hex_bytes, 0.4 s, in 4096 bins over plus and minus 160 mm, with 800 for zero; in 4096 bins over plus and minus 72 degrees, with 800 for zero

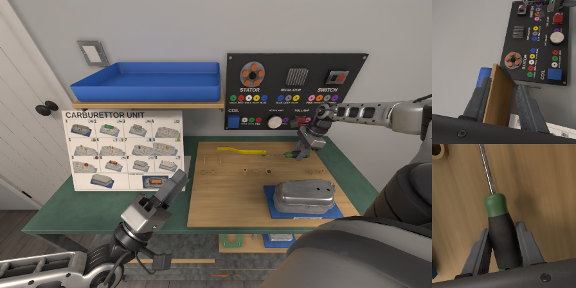R 351 467 486, -20 98 0, 2 0 100, 33. L -80 294 226, 60 -30 74, 0 93 37, 35. Base. Head -33 40. Camera 524, 0 64 77, 100 0 0

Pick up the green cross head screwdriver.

C715856E380C8167DFCB2800800800800800800AEC800800800800800
